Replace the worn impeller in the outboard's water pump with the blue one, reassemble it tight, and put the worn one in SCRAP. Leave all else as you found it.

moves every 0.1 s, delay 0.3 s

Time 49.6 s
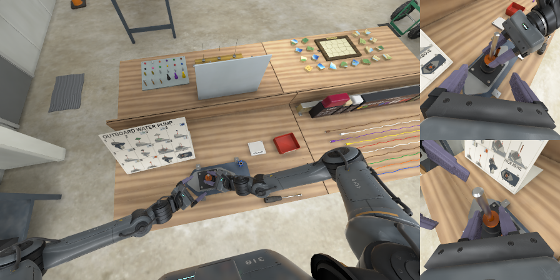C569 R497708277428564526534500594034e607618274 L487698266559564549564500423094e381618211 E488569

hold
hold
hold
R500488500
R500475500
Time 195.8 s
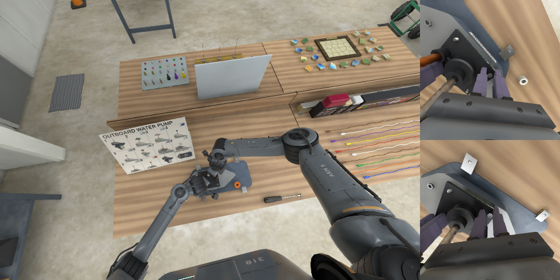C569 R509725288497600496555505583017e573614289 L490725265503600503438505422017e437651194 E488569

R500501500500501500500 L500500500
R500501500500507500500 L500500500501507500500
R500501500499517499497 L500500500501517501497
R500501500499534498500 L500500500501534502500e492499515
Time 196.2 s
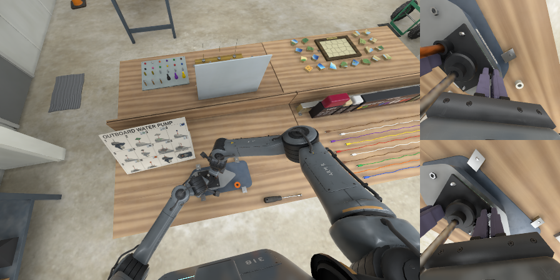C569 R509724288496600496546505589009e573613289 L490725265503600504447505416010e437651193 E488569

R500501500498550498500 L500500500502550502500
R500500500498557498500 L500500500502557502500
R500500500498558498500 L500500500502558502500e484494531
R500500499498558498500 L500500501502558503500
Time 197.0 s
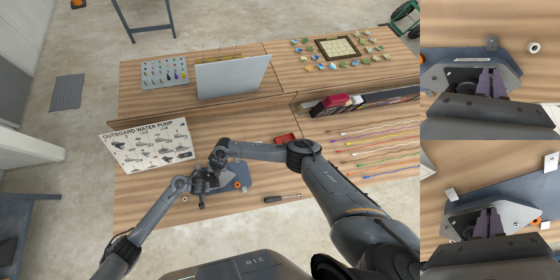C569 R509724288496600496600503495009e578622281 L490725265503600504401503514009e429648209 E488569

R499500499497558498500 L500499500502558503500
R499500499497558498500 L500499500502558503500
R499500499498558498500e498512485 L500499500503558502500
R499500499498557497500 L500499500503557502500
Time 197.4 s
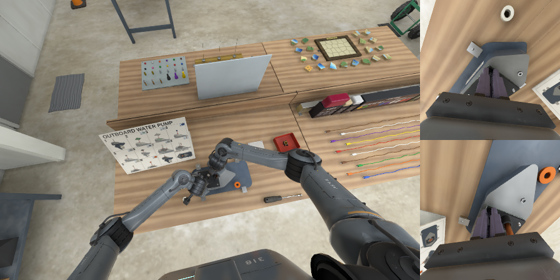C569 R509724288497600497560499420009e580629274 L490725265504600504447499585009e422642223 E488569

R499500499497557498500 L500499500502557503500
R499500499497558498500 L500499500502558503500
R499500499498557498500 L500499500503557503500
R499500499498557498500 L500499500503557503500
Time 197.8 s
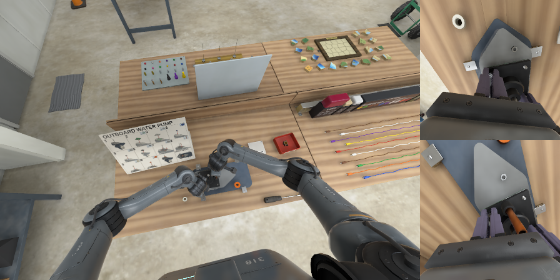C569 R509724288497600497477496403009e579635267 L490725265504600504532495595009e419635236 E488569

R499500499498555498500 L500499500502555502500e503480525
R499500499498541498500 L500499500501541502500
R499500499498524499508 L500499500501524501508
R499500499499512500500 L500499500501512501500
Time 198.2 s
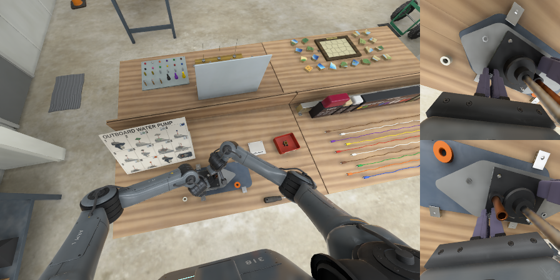C569 R509725288497600496411496456009e578641258 L490725265504600504593495536009e419627247 E488569

R499500499500505500500 L500499500501505500500
hold
R499500499500498500500 L500499500500499500500
R499500499500492501500 L499500500500492500500
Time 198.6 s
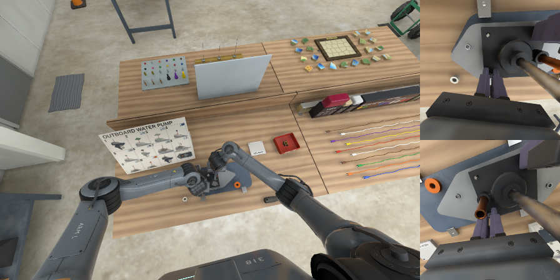C569 R509724288497600496400497498009e576644253 L490725265503600504600497493009e420623252 E488569

R499500499500483501500 L499500500499483499500
R500500500501466501500 L500500499499466499500
R500500501501450502500 L500500500499451498500
R501500501502444503500 L501501499498444497500
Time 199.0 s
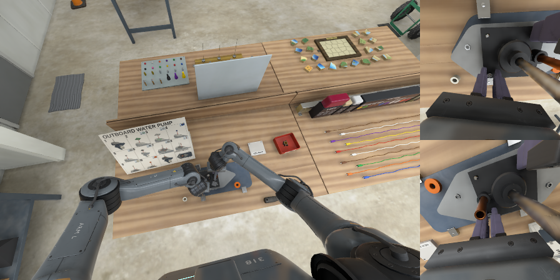C569 R509724288497600496400497494017e576644253 L490724265504600504600496497017e420623252 E488569

R500500500502443503500 L500500500498442498500
R501500500502442502500 L500500500498442498500
R500500501501442502500e501483523 L500500500498443498500
R500500500501442502500 L499501500498442498500
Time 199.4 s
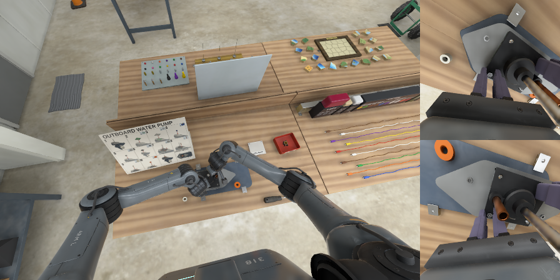C569 R509725288497600496425495434017e578640260 L490724265504600504581494559017e418630244 E488569

R501499501502443502500 L500500501499443498500
R500500500502443503500 L501500499499443497500
R499500500501443503500 L501500499498443497500e508515473
R500499500501442502500 L500500500498443498500
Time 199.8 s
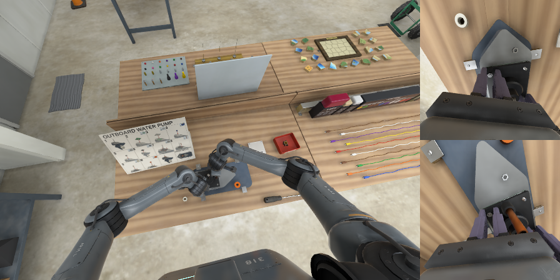C569 R509725288497600496503496400017e579633270 L490725265503600504506496600017e420638232 E488569

R500499500502442502500 L500500501498442498500
R500500500502443503500 L501500500498442498500
R500500499502443503500 L500500499499443498500
R501500501502442502500 L500500500499443498500
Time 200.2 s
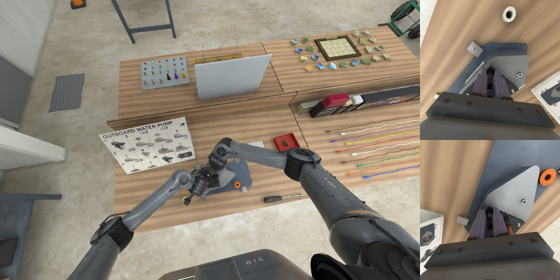C569 R509724288497600496579500439017e579627277 L490724265503600504427499569017e424644220 E488569

R500500500501442502500 L500500500499443498500
R499500500501443502500 L500500500499443497500e512504474
R499499500502445503500 L500500500499446498500
R500499500501459502500 L500499501499460499500
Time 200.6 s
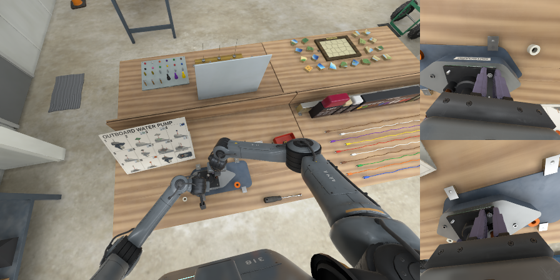C569 R509725288497600496598504521017e577620284 L490725265503600504401503487017e431649205 E488569

R501500500501476501490e494490507 L501499500500476499490
R500500500500488501500 L500500501500489499500
R499500500500495500500 L499500500500496500500
hold
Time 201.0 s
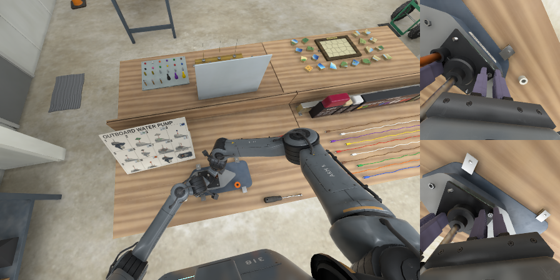C569 R509724288497600496555505583017e573614289 L490725265503600503438505422017e437651195 E488569

R500500500500500500500 L500500500
hold
R500500500500500500497
L500500500500500500497
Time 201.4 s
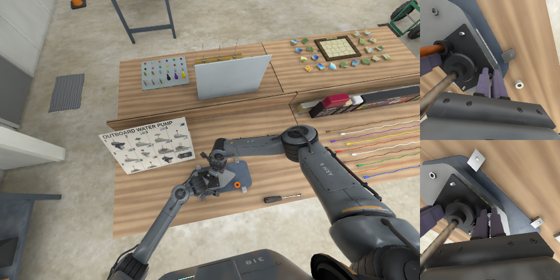C569 R509725288497600496546505589009e572612290 L490725265503600504447505416010e437651194 E488569

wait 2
R500500500500507500500 L500500500501507500500
R500500500499518500500 L500500500501517500500
R500500500499535499500 L500500500501534501500
R500500500498549498500 L500500500502550502500e486497523
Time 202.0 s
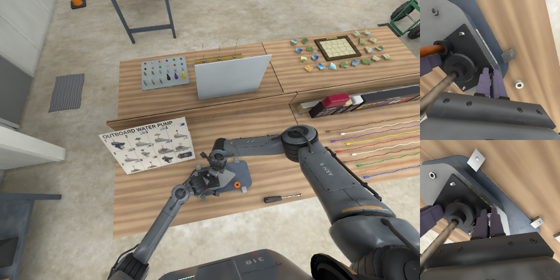C569 R509725288497600496547505588009e572612290 L490725265503600504445505416009e437651194 E488569

R500500500498556498500 L500500500503557503500
R500500500498557498500 L500500501503558503500
R500500499498557498500 L500500501502557502500
R500500499498558497500 L500500501502557502500e482489536
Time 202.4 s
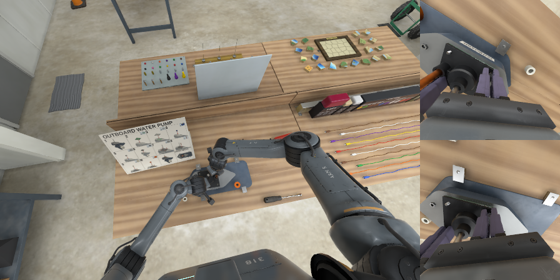C569 R509724288496600496588505548009e575616287 L490725265503600504408505461009e434650199 E488569

R500500499497558497500 L500500501502558503500
R500500499498557498500 L500500501502558503500
R499500499498557498500 L500500501503557502500
R499500499498558498500 L500500501503558502500
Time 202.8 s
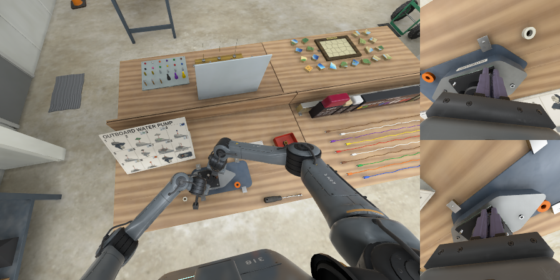C569 R509725288497600497593501463009e578624280 L490725265504600504411501545009e427647213 E488569

R499500499498558498500 L500500500503558503500
R499500499497557498500 L500500500503557503500
R499500499497557498500 L500500500502557503500
R499500499498557498500 L500500500502557503500
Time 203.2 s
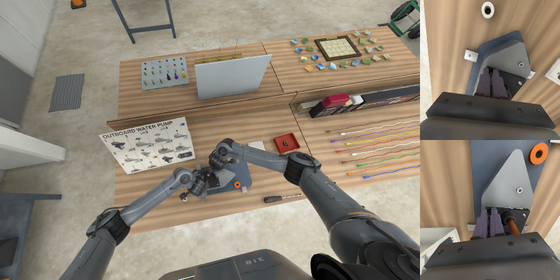C569 R509725288497600497531498405009e580631273 L490725265504600504478497597009e421640227 E488569

R499500499498558498500e496511483 L500500500503558503500e499480528
R499500499497558498500 L500500500503558502500
R499500499497558498500 L500499500502558502500
R499500499498554498500 L500499500502554503500
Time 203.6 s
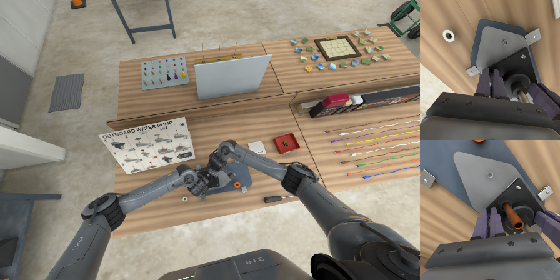C569 R509725288497600497447496415009e579637264 L490725265504600504560495580009e419633239 E488569

R499500499498540498500 L500499500502540502500
R499500499498524499508 L500499500501525501508
R499500499499512500500 L500499500501512501500
R499500499500505500500 L500499500501504500500
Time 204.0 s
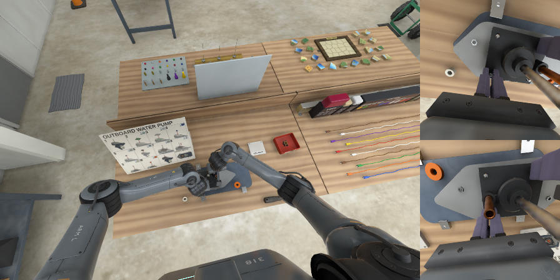C569 R509725288497600496402496482009e577642256 L490725265504600504599496509009e419625250 E488569

L500499500500501500500
R499500499500499500500 L500500500500499500500
R501500500500492500500 L500500500500493500500
R501500501500483501500 L500500500500483499500
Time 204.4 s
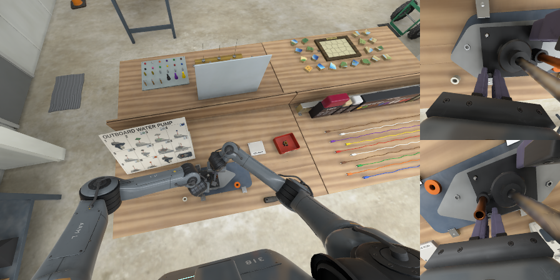C569 R509725288497600496400497499017e576644253 L490725265504600504600496493017e420623252 E488569

R500500501501466502500 L500500500499466498500
R500500500502451502500 L500500500498451498500
R500500500502444502500 L500500499498444498500
R500500500501443502500 L500500500498442498500
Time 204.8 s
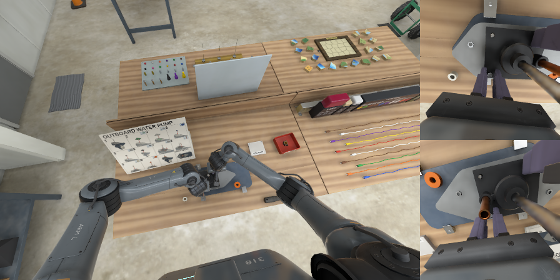C569 R509725288497600496402496480017e576643254 L490725265504600504599496511017e420624251 E488569

R500500501501443502500 L499501500498442498500
R500499501501442503500 L500501500498443498500e502516477
R500499500501442503500 L501500500499443498500
R501500500502443502500 L501500501499442498500
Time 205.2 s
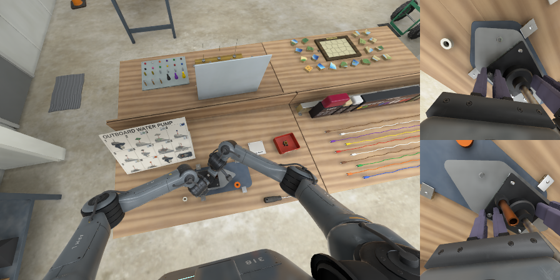C569 R509725288497600496450495413017e578638263 L490725265504600504557495582017e419632241 E488569

R500500500502443503500 L500500499498443497500
R500500500502442503500e499484519 L500500499498443497500
R500500500502442502500 L500500500498443498500
R500500500502443502500 L501500501499443498500
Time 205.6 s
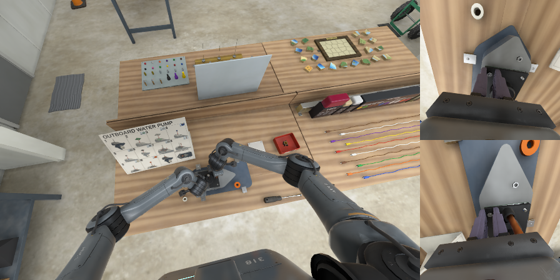C569 R509725288497600496535497406017e579632271 L490725265503600504473497596017e420639230 E488569

R500500500501443503500 L500500500499442498500
R500500500501443502500 L500500500498443498500e515511468
R500499500502442502500 L500500500498443497500
R499499500502442503500 L500499501499443498500
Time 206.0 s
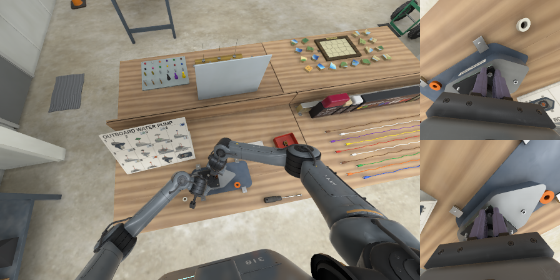C569 R509725288497600496594502467017e578625279 L490725265503600504409501541017e425646216 E488569

R500500500501442503500 L500500499499443498500
R501500500502445502500 L501500500499446498500
R500500501502460502500 L500500501499460499500e507502487
R500500500500476501490 L501499501500476499490
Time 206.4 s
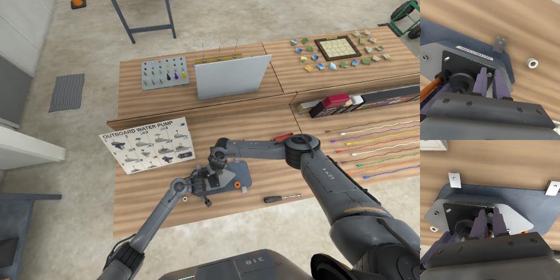C569 R509725288496600496586505551017e576618285 L490725265503600504410504456017e433650202 E488569

R500499500500488500500 L500499500500488499500
R499500500500495500500 L499500500500496500500
L500500500500499500500
R500500500500501500500 L500500500500501500500
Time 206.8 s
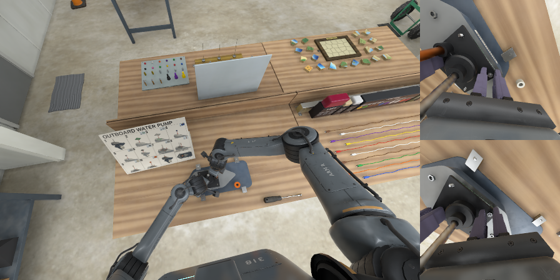C569 R509724288497600496548505588017e573613289 L490724265503600504445505417017e437651195 E488569

R500500500500508500500 L500500500501508500500
R500500500500517500500 L500500500501517501497
R500500500499534499497 L500500500501534502500
R500500500498549498500 L500500500502550502500e487497523
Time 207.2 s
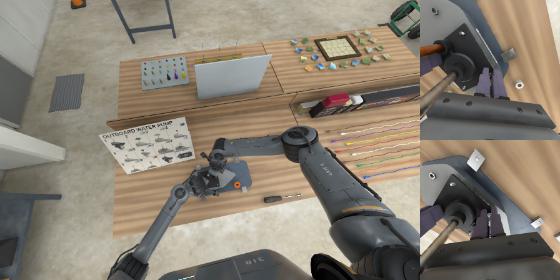C569 R509725288497600496547505588009e572613289 L490724265503600504445505417009e437651194 E488569

R500499500498556498500 L500500500502556502500
R500499499498557498500e506514488 L500500500502557502500
R500499499498558498500 L500500500502558502500
R500499499497558498500 L500500500503558503500
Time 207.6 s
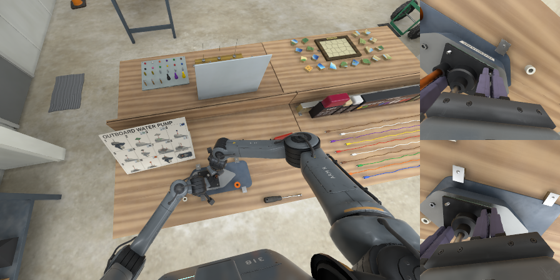C569 R509725288496600496588505548009e575617286 L490724265503600504408505460009e434650200 E488569

R500499499497558498500 L500500500503558503500e481486538
R500499499498557497500 L500500500502558503500
R499499499498557497500 L500500500502557503500
R499499499498558498500 L500500500502557502500
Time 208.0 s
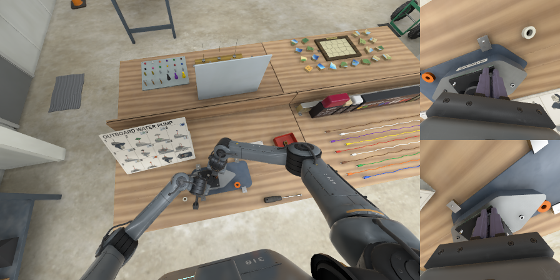C569 R509725288496600496593502463009e578624280 L490725265503600505411501545009e427647213 E488569

R499499499498558498500 L500500500502557503500
R499499499497557498500 L500500500503557503500
R499499499497557498500 L500500500503557503500
R499499499498557498500 L500500500502557503500
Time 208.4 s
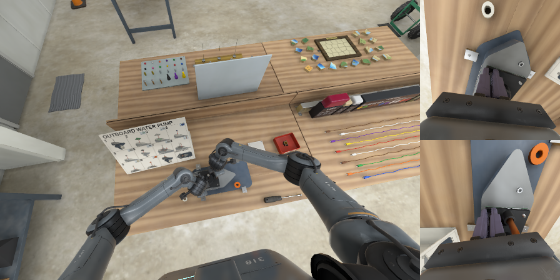C569 R509725288497600497531498405009e580631273 L490725265504600504478497597009e420640228 E488569

R499499499498558498500 L500500500502558503500
R499499499497558498500e495511483 L500500500502558502500
R499499499497558498500 L500500500502557502500
R499499499498555498500 L500500501503554502500e504480524
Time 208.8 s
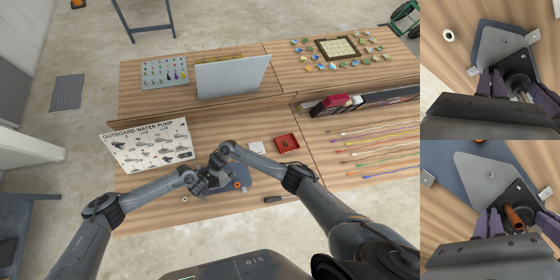C569 R509725288497600497447496415009e579637265 L490725265504600504560495580009e419633240 E488569

R499499499498540498500 L500500501503541502500
R499499499498524499508 L500500501502524501508
R499499499499512500500 L500500501501512501500
hold
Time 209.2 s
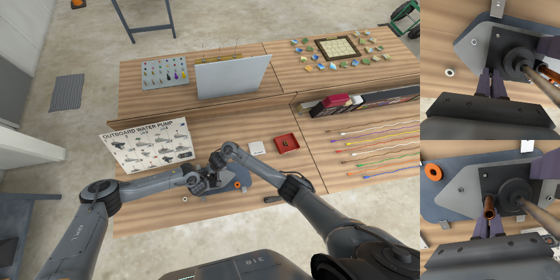C569 R509725288497600496402496482009e577642256 L490725265504600504599496509009e420624250 E488569

R500499500500501500500 L500500501500501500500
L500499500
hold
hold
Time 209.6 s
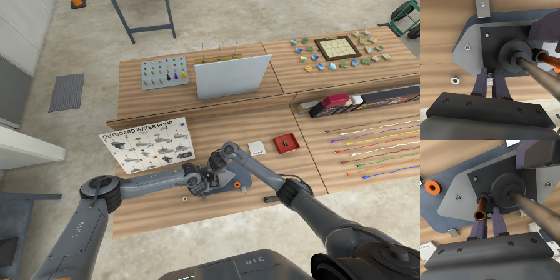C569 R509725288497600496400497499017e576644253 L490725265503600504600497493017e420622253 E488569

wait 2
R500500500500492500500 L500500500500493500500
R500500500500482501500 L500500500500483499500
R500500500501466502500 L500500500499466498500
R500500500502451502500 L501500499498450498500
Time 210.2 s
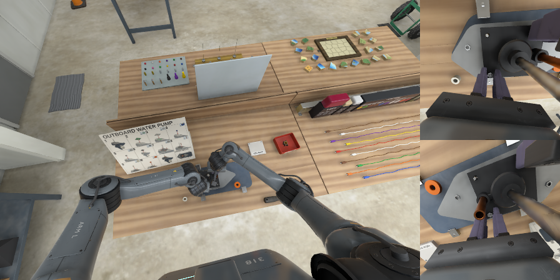C569 R509725288497600496400497499017e576644253 L490725265504600504600497492017e420622253 E488569

R500500500502444502500 L500501499498444498500
R500500500501443502500 L500501500498443498500
R500500500501443502500 L499500500498442498500
R500500500502442503500 L500500500498442498500
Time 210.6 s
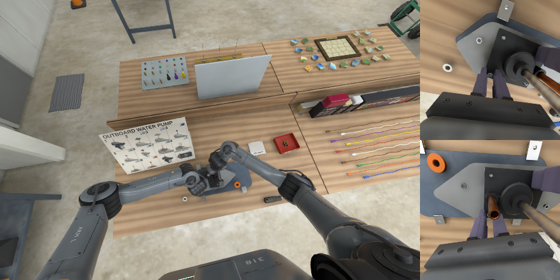C569 R509725288497600496413495452017e578641259 L490725265504600504591495540017e419627247 E488569

R501500500502442503500 L500500500499443498500
R501500500501443502500 L501500500499443498500
R499500500501443502500 L500500500498443497500e506515475
R499500500502442503500 L500500500498443497500
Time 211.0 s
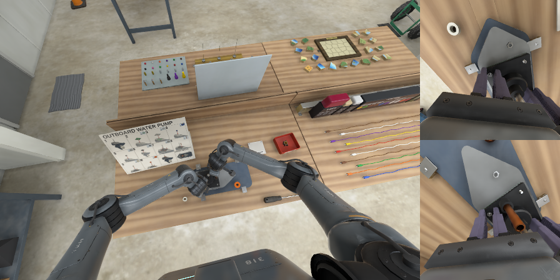C569 R509725288497600496481496402017e579635268 L490725265503600504527495596017e419635236 E488569

R500500501502442503500e498483519 L500500500498442498500
R501500500502443502500 L502500500498442498500
R500499501502443502500 L500500501499443498500
R500499500501443502500 L500500500499443498500
